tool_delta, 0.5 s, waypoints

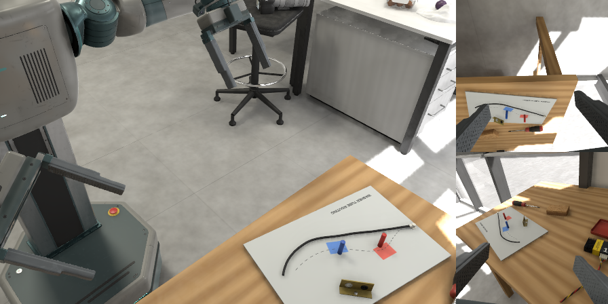R -194 471 373, 89 45 -2, -17 31 -94, 128. L 52 465 850, 43 81 -39, 66 1 75, 128. Camera 710, 0 65 76, 100 0 0

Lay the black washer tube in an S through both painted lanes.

R500500500 L487484517501503482491
